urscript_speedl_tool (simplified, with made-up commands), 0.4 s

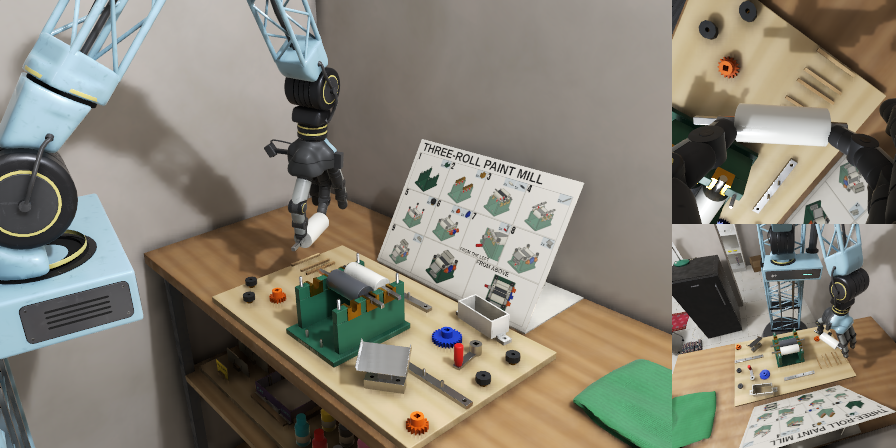R -81 549 1280, -7 100 4, 37 -1 93, 85, tips 0 -57 176, 30 95 176, 0 52 178, -30 99 175. Base. Camera 720, -2 41 91, 100 6 0

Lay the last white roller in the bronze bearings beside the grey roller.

speedl(in_tool([-0.122, -0.220, -0.050, 0.09, -0.10, -1.35]), a=5)
rq_move(137)
set_thumb([0.000, 0.000, 0.000])
set_index([0.000, 0.000, 0.000])
set_middle([0.000, 0.000, 0.000])
set_ring([0.000, 0.000, 0.000])
set_base([0.000, 0.000, 0.000])
